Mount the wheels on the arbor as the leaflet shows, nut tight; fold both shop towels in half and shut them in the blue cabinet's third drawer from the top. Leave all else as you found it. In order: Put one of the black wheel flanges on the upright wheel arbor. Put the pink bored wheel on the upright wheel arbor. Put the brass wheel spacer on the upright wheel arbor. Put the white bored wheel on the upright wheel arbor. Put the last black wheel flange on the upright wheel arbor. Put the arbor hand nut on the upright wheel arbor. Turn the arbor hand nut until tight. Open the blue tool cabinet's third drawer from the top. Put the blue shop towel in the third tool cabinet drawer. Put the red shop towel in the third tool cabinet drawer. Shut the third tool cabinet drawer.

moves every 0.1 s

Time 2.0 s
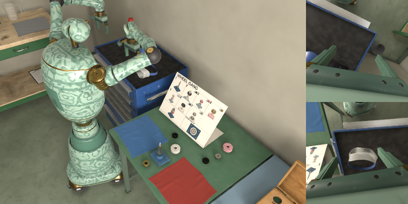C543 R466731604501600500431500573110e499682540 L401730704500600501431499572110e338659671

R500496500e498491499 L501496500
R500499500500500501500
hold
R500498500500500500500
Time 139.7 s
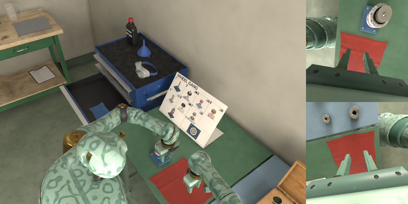C543 R547772393500600499418499443036e565702326 L517771437495600507582500557036e461727474

R512543508501501500500 L515540508510501506500e517521480
R511543507501501500500 L513541508509501506500e515525479
R509541505 L509539505506500504500e509525482
R506539504 L506537503504500502500e503525484
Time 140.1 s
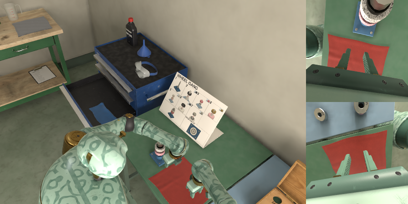C543 R552791396499600499417498444036e564715329 L522789440485597519583502556036e468737465

R502535502 L503534501
R500531500 L501530500
R500525500 L500524499
R500518500 L500518500
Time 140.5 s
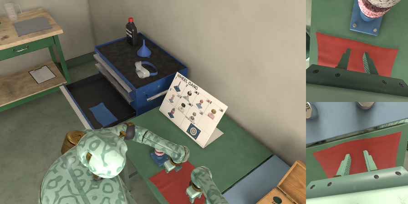C543 R553805396499600499417498444036e563724331 L523803440484597521583501556036e467746460

R500509500 L500509500
hold
hold
R500500500500501500500
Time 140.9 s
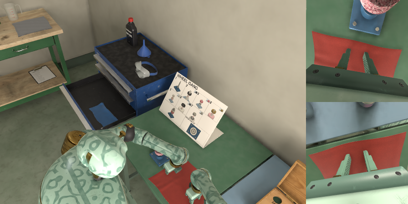C543 R553808396499600499417499444036e562725331 L523805440485597521583501556036e466747460

L499500500
R499500499
R499502499 L498502500
R499505499 L497505501
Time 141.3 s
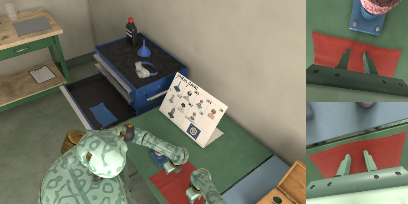C543 R553808396499600499417499444036e562726331 L523806440485597521583501556036e466748460

R499506499 L497506501
L499506501
hold
R499504499
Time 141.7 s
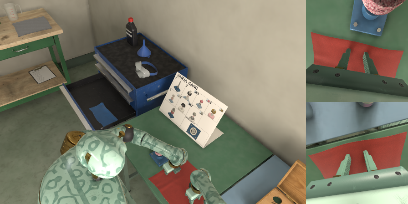C543 R553808396500600500417499444036e562726331 L522807440486597521583500556036e465749460

L499504501
hold
hold
R499503499 L499503500500500500500
L499503500501500500500
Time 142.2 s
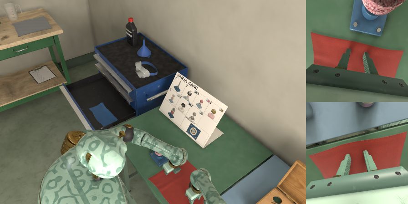C543 R553808396500600500417499444036e562726331 L522807440486597521583500556036e465749460

hold
L499503500500500500500
hold
hold
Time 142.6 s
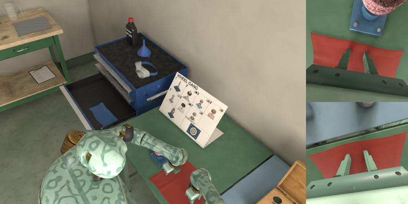C543 R553808396500600500417499444036e562726331 L522807440486597522583499556036e465749460

hold
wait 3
R499503499500500500490 L499503500500500501490
R499503499500500500490 L499503500500500501490
R500503499500500500490 L499503500500500500490
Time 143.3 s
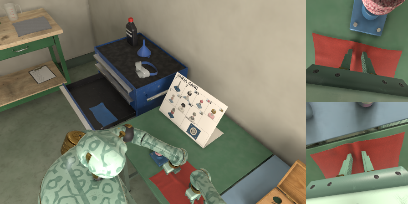C543 R553808396500600500417500444017e562726331 L522807440486597522583500556022e465749460

R500503499500500500490 L499503500500500500490
R500503500500500500491 L499503500500500500490
R500503500500500500492 L500503500500500500492
R500503500500500500495 L500503501500500500494
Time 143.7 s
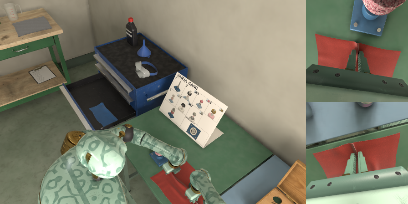C543 R552808396500600500417500444008e562726331 L522807440486597522583499556003e465749460

hold
L499503500500499501495
hold
L500503501500500500500
hold
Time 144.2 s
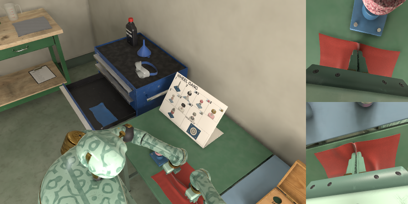C543 R553808396500600500417500444002e562726331 L522807440486597521583500556002e465748460

hold
hold
R500489499 L499489501
R500475499 L499475501
R500466500 L499465500
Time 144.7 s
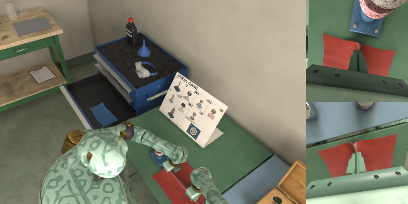C543 R553803396500600500417500444002e563722330 L523802441487597521583499556002e466745462

R500462499 L498462500
R500457499 L499458501
R500454499 L499455500
R499453498 L498453499
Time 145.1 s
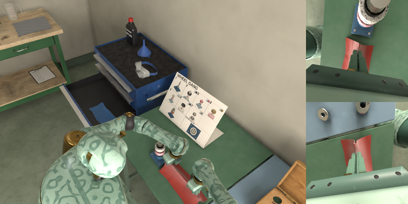C543 R553785396500600501417500444002e565711328 L522783441487597521583499556002e468732467

R495454496 L494454497e505463508
R484466489499499500500 L482465491e500468508
R473479481 L471478483e495475508
R467489477 L464488478500499502500e494483507
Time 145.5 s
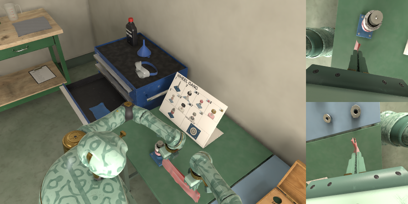C543 R546769392500600501417500444002e565701324 L516768436487597521583499556002e468718471

R465496476 L463495477e495489505
R471499479499499501500 L468498482
R478499484 L476499486500499501500
R488500491 L486500492
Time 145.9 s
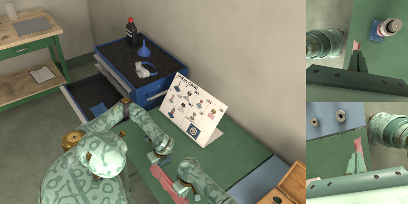C543 R533768383499600501418500443002e565698320 L502766427487597521582499557002e466714473

L494500498
hold
R500500499 L499500501501500501500
L499500501
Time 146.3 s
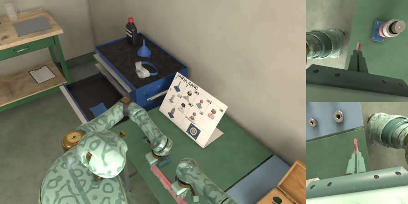C543 R532768383499600500418499443002e565697320 L501766427486597521582500557002e466713473

hold
hold
hold
hold
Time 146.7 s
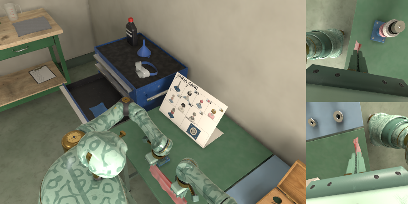C543 R532767383499600500418499443002e565697320 L501766427486597521582500557002e466713473

hold
hold
B500502500
B500506500
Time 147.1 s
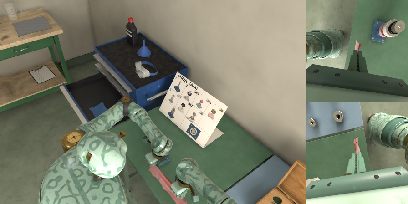C543 R532767383499600501418499443002e565697321 L501766427486597521582500557002e466713473

B500509500
B500512500
B500515500
B500518500
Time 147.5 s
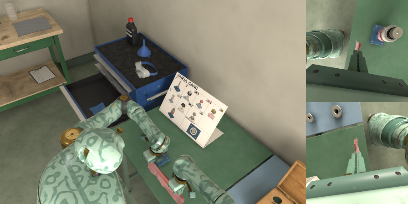C543 R529767387499600501418499443002e562697325 L498766431486597521582500557002e463713477

B500522500
B500525500
B500528500
B500531500
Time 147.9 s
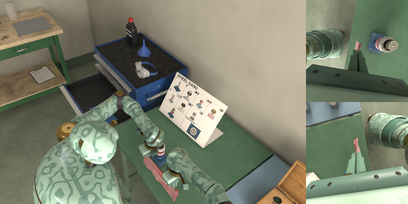C543 R523767396499600501418499443002e556697334 L492766440486597521582500557002e456713486

B499533500
B499536500
B500539500
B500542500
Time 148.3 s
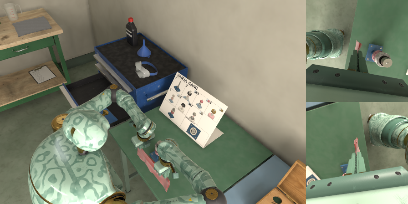C543 R513767409499600501418499443002e546697347 L482766453486597521582499557002e447713499

B500544500
R500501499 B500546500
B500549500
B500551500
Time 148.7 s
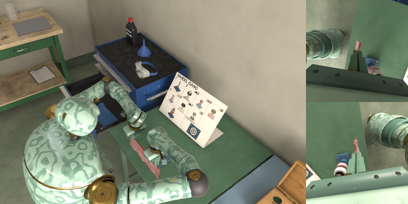C543 R502768426499600501418499443002e535697364 L471766470486597521582500557002e435713516

B500552500
B499555500
B499557500
B500557500
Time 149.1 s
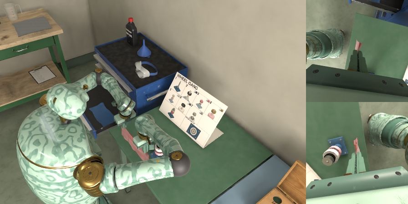C543 R488768446499600501418499443002e520697384 L457766490486597521582500557002e421713536

B500559500
B500560500
B500562500
B499563500
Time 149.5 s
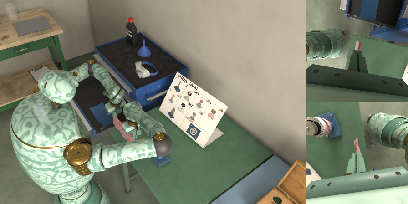C543 R472768468499600501418499443002e505697406 L441766512486597521582500557002e406713558

B499563500
B500564500
B500564500
B500564500
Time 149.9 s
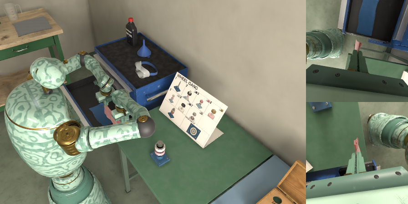C543 R456768491499600500418499443002e489697429 L425766535486597521582500557002e389713582

B500565500
B499565500
B499564500
B500564500
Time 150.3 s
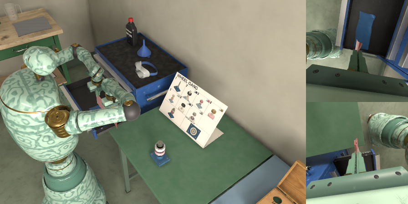C543 R441768512499600500418499443002e472697453 L410766556486597521582500557002e372713605

B500564500
B500563500
B499562500
B499560500
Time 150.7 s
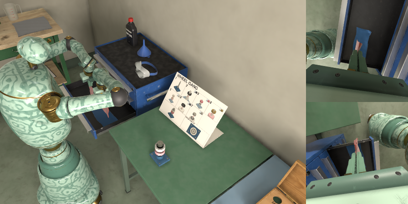C543 R423768538499600500418499443002e455697476 L392766582486597521582500557002e356713628

B500559500
B500558500
B500557500
B500556500
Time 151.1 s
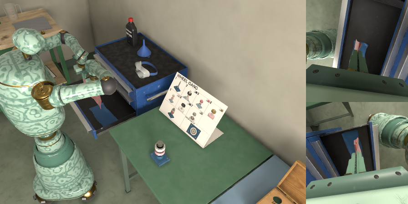C543 R408768560499600500418499443002e441697497 L377766603486597521582500557002e341713650

B499553500
B499551500
B500550500
B500548500
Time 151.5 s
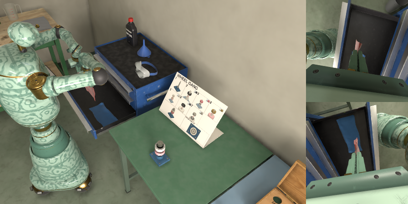C543 R394768578499600501418499443002e427697516 L363766622486597521582499557002e328713668

B500545500
B500542500
B500539500
B500537500
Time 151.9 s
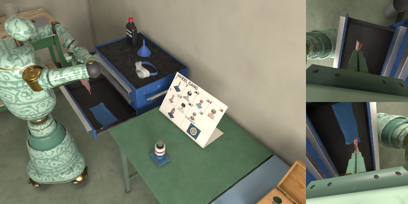C543 R383768594499600500418499443002e416697532 L352766638486597521582500557002e317713684

B500535500
B499532500
B499529500
B500526500
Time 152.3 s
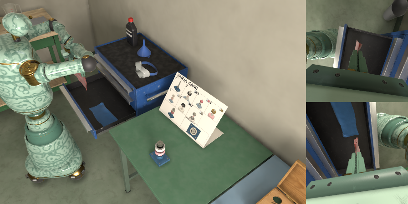C543 R375768606499600500418499443002e408697543 L344766650486597521582500557002e308713696

B500523500
B500520500
B500516500
B500513500
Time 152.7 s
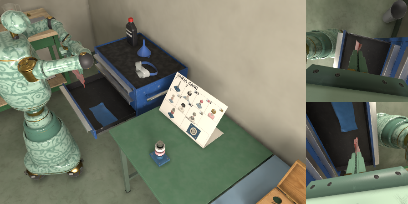C543 R370768613499600500418499443002e403697551 L339766657486597521582500557002e303713703

B500510500
B500507500
hold
hold
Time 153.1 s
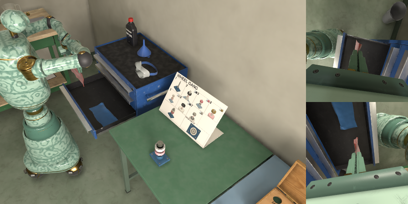C543 R368768616499600500418499443002e401697553 L337766660486597521582500557002e301713706

hold
hold
hold
R499500500500500500500 L499500500500500500500
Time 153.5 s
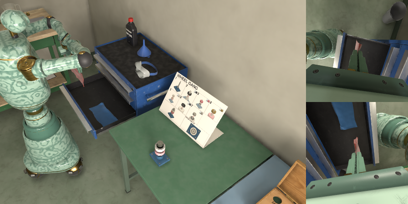C543 R368768616499600500418499443002e401697553 L337766660486597521582500557002e301713706

R499502499 L499502499
R497513495 L496513496
R493526492 L492526493
R491538490 L490537491
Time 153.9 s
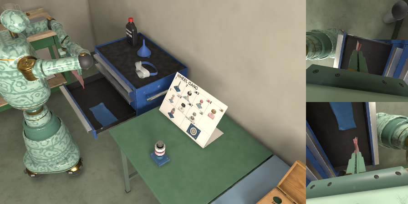C543 R366773614499600501418499443002e401701553 L335772658486597521582500557002e302718705

R490545489 L490544490500501500500e496540494
R492546491500501500500 L491545492e493543493
R494544494 L493543494e491539493
R496543496 L495542496e489537492
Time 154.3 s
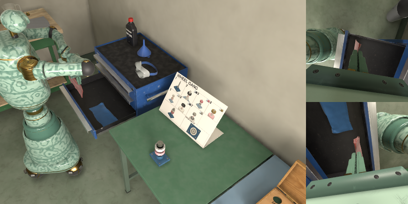C543 R363793611498600500417499444002e401715554 L332791654486597521583500556002e299735702

R498543497 L497542498
R499542498 L498542499
R500541499 L499541500500500499500
R505535503 L505535503
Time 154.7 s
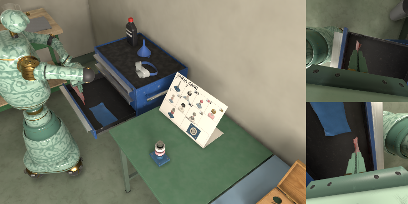C543 R362809610498600500417499444002e399727555 L331807654485597521583500556002e294749698

R511530508 L511530507
R516526510 L516526510
R518524512 L518524512
R518523513 L518523513
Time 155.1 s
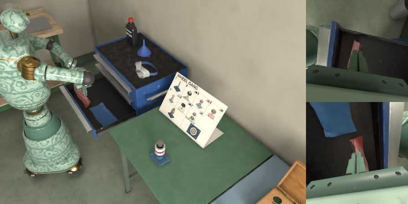C543 R368823614498600500417498444002e397734557 L338821658485597521583500556002e292756694

R518523512 L518523512
R518523512 L518522512
R518523513 L518522512500500499500
R517523512 L519523512
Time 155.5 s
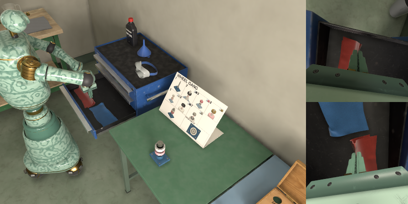C543 R376833620498600500417498444002e394740561 L345832664485597521582500557002e294759689

R517522512 L518523512
R517520512 L517521512
R516518511 L517518511
R514514511 L515513510
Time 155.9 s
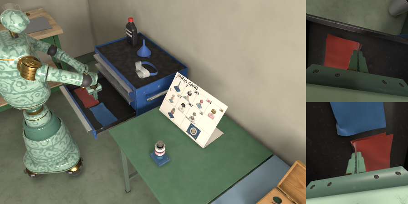C543 R384842625498600500417498444002e389746566 L353841669485597521582500557002e299761682

R512510509 L514508509
R512507508 L513506508
R511505508501500499520 L511505507500500499520
R507503505 L507503504
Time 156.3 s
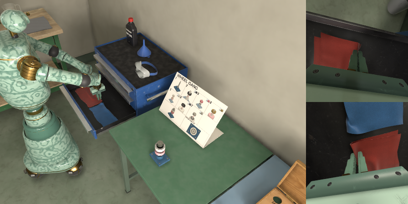C543 R389846629499600500418499443021e386749570 L358844673485597521583500556005e303760677

hold
R500499500500500500500 L500499500
hold
hold
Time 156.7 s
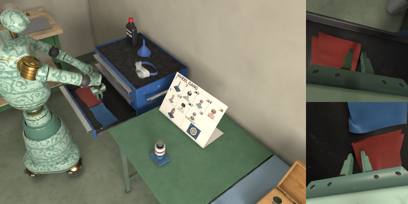C543 R390846629499600500418499443022e386749571 L359844673486597521583500556022e303760677

hold
R498487499 L498488499
R495473497 L496476498
R489465492 L494470496
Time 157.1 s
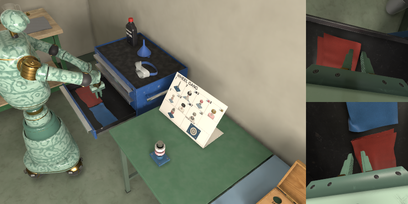C543 R389838628499600501418500443022e389745568 L358838673486597521583499556022e302759681

R482463487e519474483 L491468494
R477462481 L486464490
R474464476499500500478 L480462487
R477470467 L477461486
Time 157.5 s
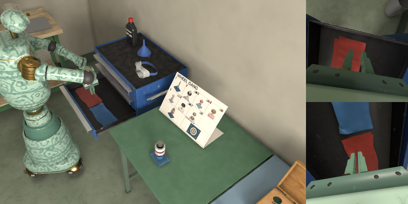C543 R379822620500600501417501443000e396734560 L352822668487597521583498556022e297756690

R483479457500500499500 L477460485
R491490451 L478462485500500502500
R496497447500500499500 L479465487
R497501446500500498500 L483472490
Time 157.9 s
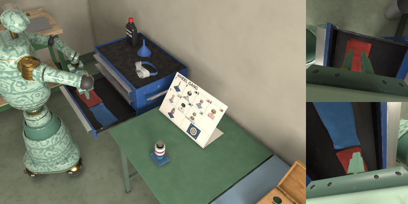C543 R375818601502600502417503444000e400730541 L344807662487597521583499556022e296748697

R497502446501500498500 L487481493
R498501447501500498500 L493490496
R498501447500499498500
R497502448500499497500
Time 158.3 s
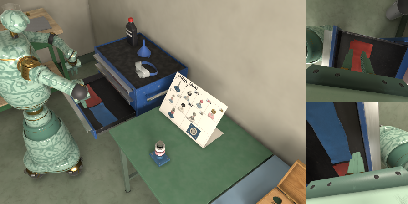C543 R374818577505600504418506443000e395728517 L341802660487597521583499556022e297744699

R493502449501500497500
R481504454502500496500
R471508462503500495500
R470517472503500495500
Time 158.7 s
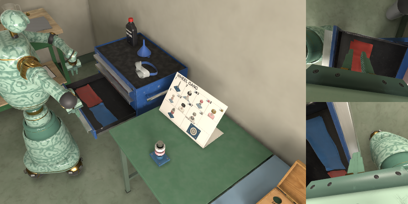C543 R365821556512599508419514444000e385727498 L340802660486597521583500556022e297744699

R475525481503500496500
R486527490
R495523498
R499513500
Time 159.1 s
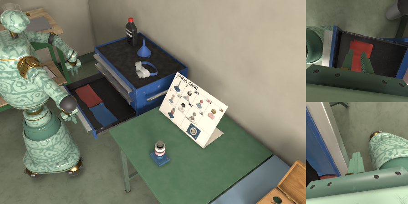C543 R360832552514598510419518444000e383733499 L341802660486597521583500556022e297744699

hold
R500500500
hold
R501500501
R506499504
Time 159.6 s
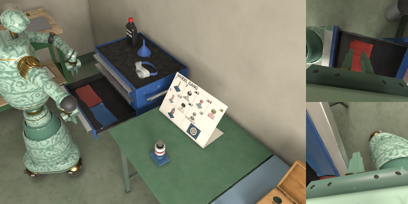C543 R360832552514598510419518444000e383734499 L341802660486597521583500556022e297744699

R511499508
R514499510
R516499511501500498500
R520500516503500495500
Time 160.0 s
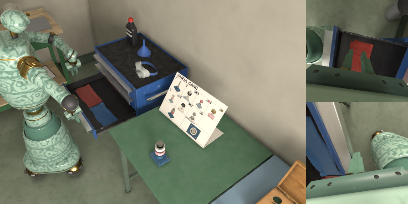C543 R365832556515598510419518444000e385733501 L341802660486597521583500556022e297744699

R528500524506500491500
R534500530508500489500
R537500534509500487500
R538500535510500486500
